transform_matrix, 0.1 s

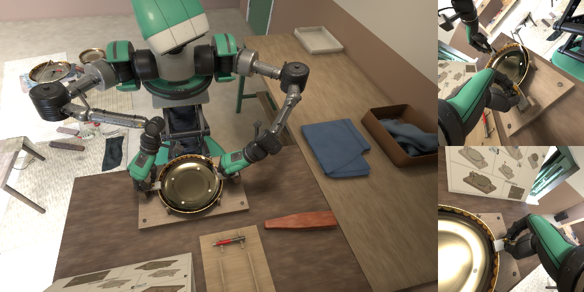R 530 -145 82, 0 -1 -100, 74 -67 1, 9, tips 16 34 123, 23 55 124, 5 62 126, -11 43 56, -22 41 51. L 531 144 80, 2 -1 -100, 17 98 0, 9, tips 22 -34 124, 22 -65 126, 6 -52 122, -10 -43 56, -22 -42 51. Base. Camera 934 12 796, -59 13 -80, 18 98 2
right matrix: 0.668 0.744 0.004 0.530 0.744 -0.668 -0.006 -0.145 -0.002 0.007 -1.000 0.082; gripper: 0.009; thumb: 0.016 0.034 0.123; index: 0.023 0.055 0.124; middle: 0.005 0.062 0.126; ring: -0.011 0.043 0.056; little: -0.022 0.041 0.051
left matrix: -0.985 0.173 0.020 0.531 0.173 0.985 -0.008 0.144 -0.021 -0.005 -1.000 0.080; gripper: 0.009; thumb: 0.022 -0.034 0.124; index: 0.022 -0.065 0.126; middle: 0.006 -0.052 0.122; ring: -0.010 -0.043 0.056; little: -0.022 -0.042 0.051
base: 0.000 0.000 0.000

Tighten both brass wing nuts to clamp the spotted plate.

right matrix: 0.565 0.825 -0.001 0.528 0.825 -0.565 0.001 -0.146 0.000 -0.002 -1.000 0.105; gripper: 0.020; thumb: 0.015 0.026 0.124; index: 0.024 0.065 0.125; middle: 0.005 0.068 0.126; ring: -0.011 0.042 0.058; little: -0.022 0.040 0.052
left matrix: -0.999 0.052 0.008 0.527 0.051 0.999 -0.005 0.143 -0.008 -0.004 -1.000 0.104; gripper: 0.012; thumb: 0.023 -0.034 0.124; index: 0.021 -0.068 0.127; middle: 0.006 -0.053 0.122; ring: -0.011 -0.042 0.056; little: -0.021 -0.042 0.051
